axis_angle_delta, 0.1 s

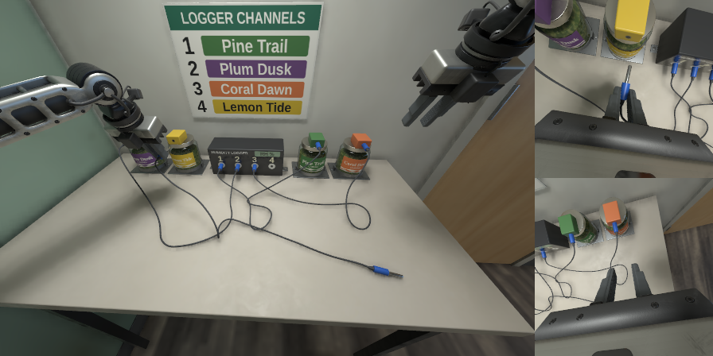R 505 -281 1094, 40 0 -92, 2 -100 0, 28. L 545 339 963, 37 -2 -93, -5 -100 0, 13. Base. Camera 126 6 1230, 78 5 -63, 6 -100 0

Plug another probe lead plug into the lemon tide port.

right position: 0.0 0.0 0.0
left position: 1.8 0.7 0.2; rotation: 0.14 -0.14 0.98 3.8; gripper: 0.0
